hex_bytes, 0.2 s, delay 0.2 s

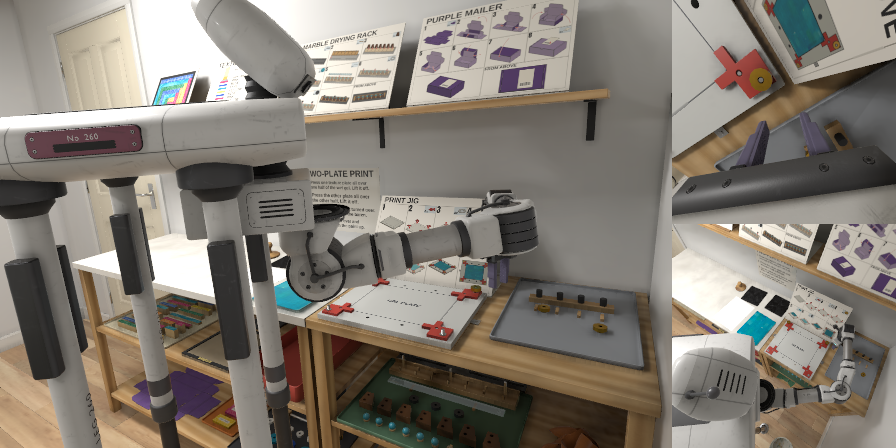R 419 455 1094, -1 100 0, 80 1 60, 44. Base. Camera 1326, -2 23 97, 100 7 0

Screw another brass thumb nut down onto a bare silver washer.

5F585182780280D6689A5800800800
